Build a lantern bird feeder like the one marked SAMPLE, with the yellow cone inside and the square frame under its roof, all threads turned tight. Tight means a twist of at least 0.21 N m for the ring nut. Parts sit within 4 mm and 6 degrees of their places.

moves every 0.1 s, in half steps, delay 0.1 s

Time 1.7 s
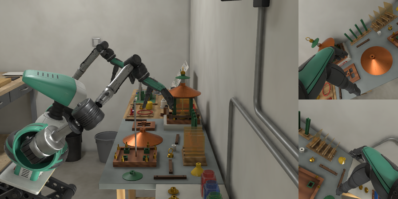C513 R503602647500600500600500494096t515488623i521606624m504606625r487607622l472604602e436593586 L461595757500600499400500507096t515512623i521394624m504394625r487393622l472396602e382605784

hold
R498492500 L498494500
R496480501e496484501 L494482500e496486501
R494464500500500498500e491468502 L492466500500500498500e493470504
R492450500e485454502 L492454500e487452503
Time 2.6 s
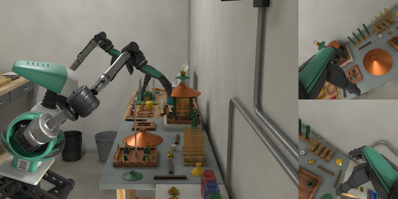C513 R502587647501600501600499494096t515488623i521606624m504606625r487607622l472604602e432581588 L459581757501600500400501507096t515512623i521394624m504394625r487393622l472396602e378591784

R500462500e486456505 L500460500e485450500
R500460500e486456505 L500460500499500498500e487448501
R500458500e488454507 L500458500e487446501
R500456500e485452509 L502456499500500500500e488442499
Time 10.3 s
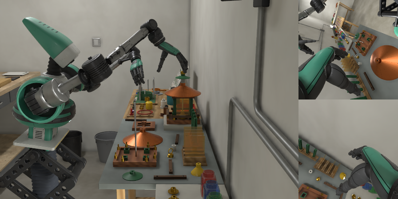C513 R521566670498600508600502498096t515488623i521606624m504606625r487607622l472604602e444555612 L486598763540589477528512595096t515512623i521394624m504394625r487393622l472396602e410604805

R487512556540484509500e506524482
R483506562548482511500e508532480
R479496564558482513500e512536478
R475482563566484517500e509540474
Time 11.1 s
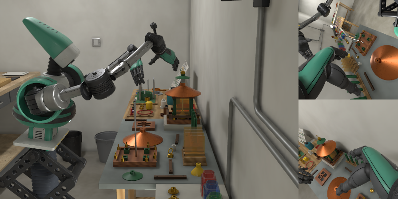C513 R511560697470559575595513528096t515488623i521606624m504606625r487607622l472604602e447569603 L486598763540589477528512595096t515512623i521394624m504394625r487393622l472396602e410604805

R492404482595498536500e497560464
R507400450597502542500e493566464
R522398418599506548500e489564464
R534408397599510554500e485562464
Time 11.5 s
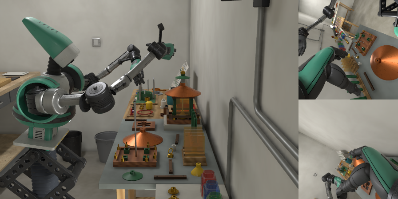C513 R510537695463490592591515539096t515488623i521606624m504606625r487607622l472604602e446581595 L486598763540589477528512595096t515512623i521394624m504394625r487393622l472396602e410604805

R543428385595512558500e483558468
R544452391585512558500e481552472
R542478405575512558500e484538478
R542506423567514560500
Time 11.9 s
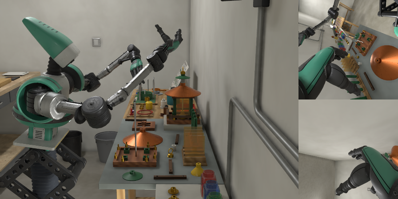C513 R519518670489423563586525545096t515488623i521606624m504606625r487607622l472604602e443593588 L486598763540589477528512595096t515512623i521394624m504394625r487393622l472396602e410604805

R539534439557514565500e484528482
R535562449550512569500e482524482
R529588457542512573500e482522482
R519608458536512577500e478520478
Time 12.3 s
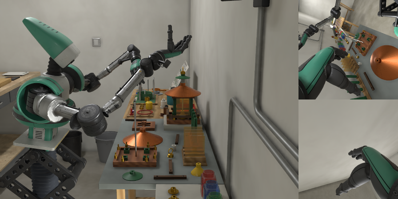C513 R530525654537410524574544551096t515488623i521606624m504606625r487607622l472604602e439599584 L486598763540589477528512595096t515512623i521394624m504394625r487393622l472396602e410604805

R507630458530514581500e475514473
R493642450524516583500e471506467
R481654436516520584500e467502465
R468668415514526588500e459504461
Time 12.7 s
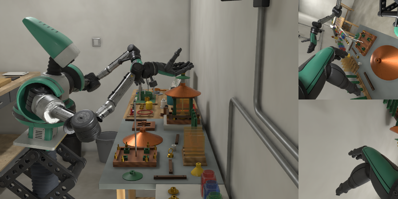C513 R534554644583445500545568557096t515488623i521606624m504606625r487607622l472604602e433602577 L486598763540589477528512595096t515512623i521394624m504394625r487393622l472396602e410604805

R454668397522526589500e451508459
R444652395534524583500e445516459
R440622405544522571500e443518465
R438594419549520561500e441516469
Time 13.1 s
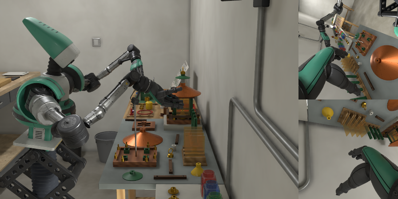C513 R525592623598507481507576565096t515488623i521606624m504606625r487607622l472604602e423605568 L486598763540589477528512595096t515512623i521394624m504394625r487393622l472396602e411604805

R435572433549518553500e441510471
R435554445545518547500e445504473
R435540453541518543500e449500477
R439526463537516539500e454496481
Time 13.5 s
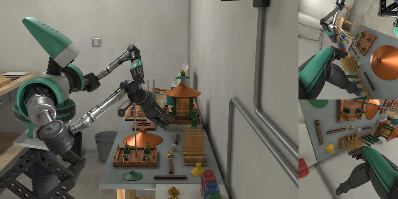C513 R510611608582553480490548587096t515488623i521606624m504606625r487607622l472604602e409607561 L486598763540589477528512595096t515512623i521394624m504394625r487393622l472396602e410604805

R443514471533514533500e456492483
R445506477529512529500e460490485
R450500481527510527500e468490489
R458496487524508523500
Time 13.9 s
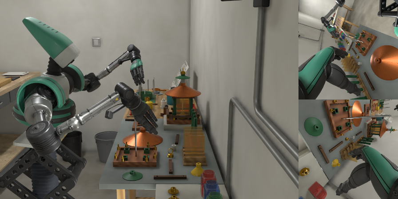C513 R495616602564576489490522597096t515488623i521606624m504606625r487607622l472604602e399605557 L486598763540589477528512595096t515512623i521394624m504394625r487393622l472396602e410604805

R464494491520506520500
R470492493516504516500
R476492495512504512500
R482492498508502510500
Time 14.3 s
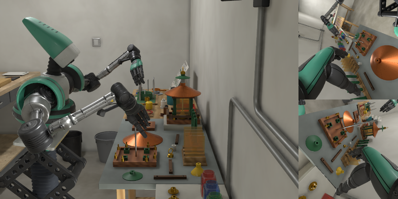C513 R486615600551586499492505600096t515488623i521606624m504606625r487607622l472604602e394602555 L486598763540589477528512595096t515512623i521394624m504394625r487393622l472396602e410604805

R488496500506500506500
R494498500
hold
hold
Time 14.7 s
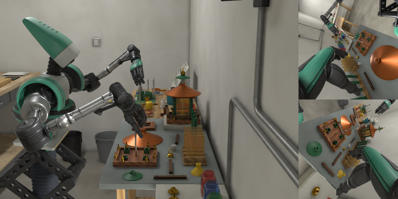C513 R483615600546588503493500600096t515488623i521606624m504606625r487607622l472604602e392601555 L486598763540589477528512595096t515512623i521394624m504394625r487393622l472396602e410604805

hold
Ri499500500m500496500
Ri498500500m500476497r500484501l500495502
Ri496500500m501449480r500456492l502471507
Ri495500500m502446456r502438465l506442491
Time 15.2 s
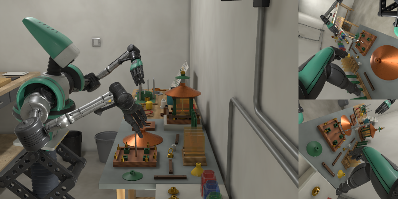C513 R483615600547588503493500600095t515488623i520606624m504590624r487596623l472600604e392601555 L486598763540589477528512595096t515512623i521394624m504394625r487393622l472396602e410604805

Rm502467457r503453448l507442463
Rm501488474r502479458l505468455
Rr501497481l501493470
Rm500499495l500501487
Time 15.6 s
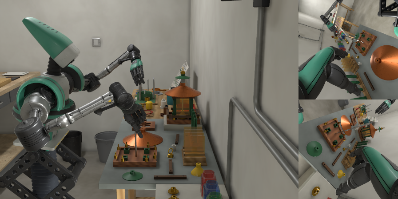C513 R483614600547588503493500600071t515488623i515604624m506544579r490539571l479538568e392601555 L486598763540589477528512595096t515512623i521394624m504394625r487393622l472396602e410604805

R500500500t500501501i500498501r500501496 L500500498
R518514504500502504500t500507501i500493501 L512510486
R540532511500504508500t500511501i500488501 L527524471
R564548519500506512500t500514501i500488500 L543540455
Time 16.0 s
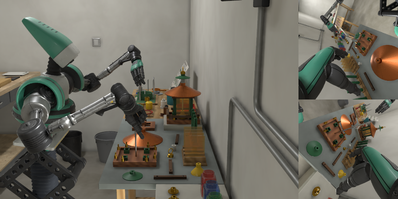C513 R486617601545589503494500600065t515491624i515598626m506544575r490540567l479539560e394603555 L488600761540589477528512595096t515512623i521394624m504394625r487393622l472396602e411604804

R577560526500508516500i500489500 L551552443498500500500
R581566532500508516500i500489500 L547566445
R579568536500508514500t500503498i500488500 L539576455
R573568542500508514500t500508500i500489500 L523572472
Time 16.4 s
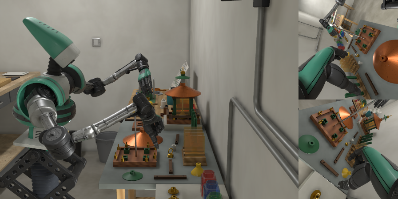C513 R502630607534594501499500600045t515504625i515583626m506544574r490540567l479539560e412613564 L498613749539589477528513595096t515512623i521394624m504394625r487393622l472396602e419610800

R569570544500508512500t500511500i500488500 L510562486
R547582533500506508500t500511500i500495500 L502536496
R524596519500504504500t500510500i500495500 L500512500
R506592506t500510500
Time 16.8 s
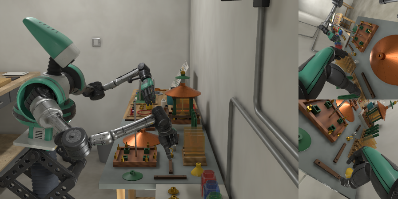C513 R514647615525597499504500600027t515515625i515571626m506544574r490540567l479539560e425618576 L500624747540589476528513595096t515512623i521394624m504394625r487393622l472396602e418616798

R500572500t500501500i500494499l500500499
R498542498t501514497i502483495m500500498r500500498l500501498
Rt500503500i499500500m500499500r500500499l500501500
Rt500509498i500495499m500500499r500500499l500500499
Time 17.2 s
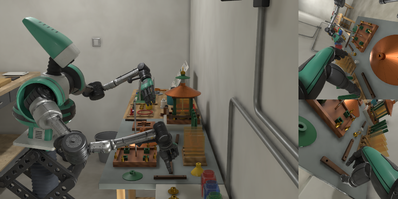C513 R515661615525597499504500600011t516526624i517560623m506544573r490540565l479539559e424623578 L500624746540589477528513595096t515512623i521394624m504394625r487393622l472396602e418616798

Rt499497501i498509502m500500501r500500501l500500501
Ri499506501
hold
R500500500
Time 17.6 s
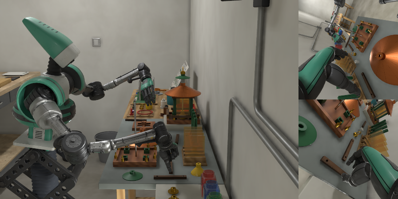C513 R514660615525597499504500600015t515526624i515568625m506544574r490540566l478539560e424623578 L500624746540589476528513595096t515512623i521394624m504394625r487393622l472396602e418616798

hold
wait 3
R500520502
R502538504
R502544502
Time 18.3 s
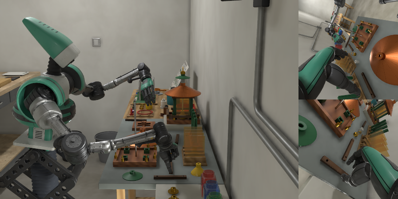C513 R515662615526597499504500600016t515525624i515569625m506544574r490540566l478539560e424624578 L500624746540589476528513595096t515512623i521394624m504394625r487393622l472396602e418616798

R500538500
R498524500
hold
hold
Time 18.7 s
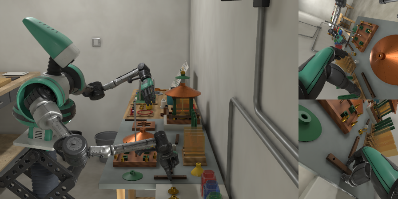C513 R515670616525597499504500600016t515525624i515568625m506544574r490540566l478539560e423626580 L500624746540589476528513595096t515512623i521394624m504394625r487393622l472396602e418616798

R500500500t500504500i500497500
Rt500506500i500495500
hold
Rt500505500i500494500
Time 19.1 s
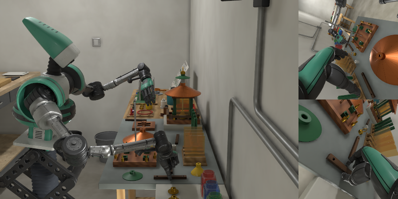C513 R515670616525597499504500600011t515529624i515566626m506543574r490540566l478539560e423626580 L500624747540589476528513595096t515512623i521394624m504394625r487393622l472396602e418616798

Rt500504500i501494500
Rt500504500i501494500
Rt500504500i501493500
Rt500501500i500497499
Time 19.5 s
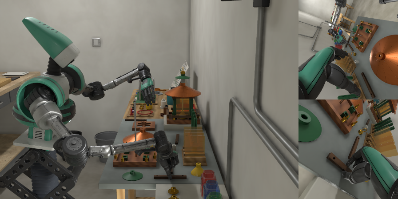C513 R515670616526597499504500600005t515533625i515562626m506543574r490540566l478539560e423626580 L500624747540589476528513595096t515512623i521394624m504394625r487393622l472396602e418616798

Rt500505498i501493497m500500499r500500499l501500499
Rt501510497i502490496m500500497r500500497l501500497
R500498500t501511497i502489497
R498476500t501509497i501491497m500500497r500500497l501500497
